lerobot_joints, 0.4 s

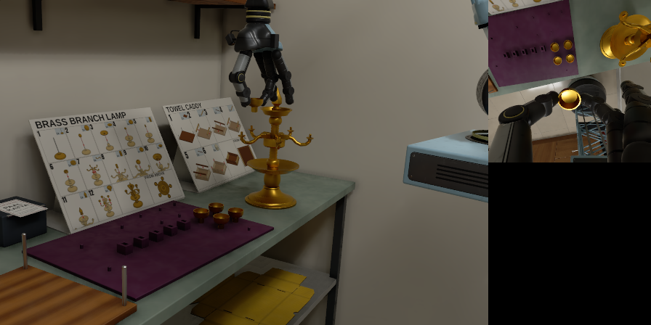R joints -25 16 -1 111 1 54 117, 576 237 346, -2 0 -100, -6 -100 0, 35, tips 0 -31 175, 30 100 175, 0 27 178, -30 94 177. Torso joints 559. Camera -275 1194 476, 66 -72 -23, -73 -68 5
{"j1.pos": -25.0, "j2.pos": 16.0, "j3.pos": -0.8, "j4.pos": 111.2, "j5.pos": 1.0, "j6.pos": 53.6, "j7.pos": 116.7, "grip.pos": 23, "thumb_x.pos": 0.0, "thumb_y.pos": -30.9, "thumb_z.pos": 175.1, "index_x.pos": 30.3, "index_y.pos": 99.5, "index_z.pos": 174.8, "middle_x.pos": 0.0, "middle_y.pos": 27.4, "middle_z.pos": 177.7, "ring_x.pos": -30.3, "ring_y.pos": 94.4, "ring_z.pos": 176.6, "t1.pos": 559.2}

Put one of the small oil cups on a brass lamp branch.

{"j1.pos": -18.5, "j2.pos": 18.0, "j3.pos": -3.7, "j4.pos": 103.3, "j5.pos": 1.8, "j6.pos": 60.2, "j7.pos": 108.8, "grip.pos": 13, "thumb_x.pos": 0.0, "thumb_y.pos": -17.3, "thumb_z.pos": 171.2, "index_x.pos": 30.3, "index_y.pos": 99.3, "index_z.pos": 175.0, "middle_x.pos": 0.0, "middle_y.pos": 6.5, "middle_z.pos": 171.1, "ring_x.pos": -30.3, "ring_y.pos": 94.2, "ring_z.pos": 176.8, "t1.pos": 559.2}
